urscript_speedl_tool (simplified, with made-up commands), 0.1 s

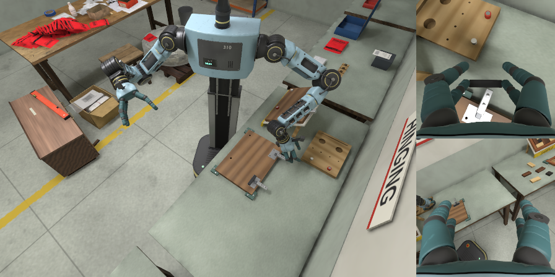R -292 653 592, 49 51 -70, -87 22 -45, 112, tips 19 -66 131, 19 66 131, -19 66 131, -19 -66 131. L 423 983 594, 59 79 -15, -25 0 -97, 55, tips 19 36 131, 19 -36 131, -19 -38 131, -19 38 131. Base. Camera 1067, -2 81 58, 100 3 0

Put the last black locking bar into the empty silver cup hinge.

right: speedl(in_tool([0.000, 0.000, 0.000, 0.00, 0.00, 0.00]), a=5)
right: rq_move(0)
right: set_thumb([0.000, 0.000, 0.000])
right: set_index([0.000, 0.000, 0.000])
right: set_middle([0.000, 0.000, 0.000])
right: set_ring([0.000, 0.000, 0.000])
left: speedl(in_tool([-0.155, 0.001, -0.088, -0.45, 0.03, 0.64]), a=5)
left: rq_move(128)
left: set_thumb([0.000, 0.000, 0.000])
left: set_index([0.000, 0.000, 0.000])
left: set_middle([0.000, 0.000, 0.000])
left: set_ring([0.000, -0.011, 0.003])
set_base([0.000, 0.000, 0.00])
